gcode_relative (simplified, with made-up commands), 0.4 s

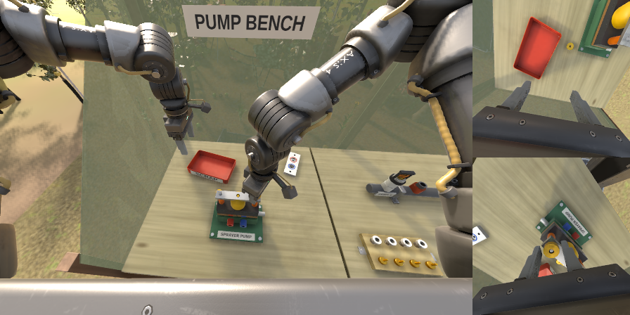R 357 -65 196, 0 1 -100, -81 59 1, 39. L 528 172 256, 0 0 -100, -100 9 0, 78. Base. Head 0 50. Camera 127 0 649, 64 0 -77, 0 -100 0

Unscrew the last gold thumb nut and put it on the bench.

T1 G91 G1 X-0.4 Y0.0 Z-0.7 A0.0 B0.0 C-45.4 S39.0
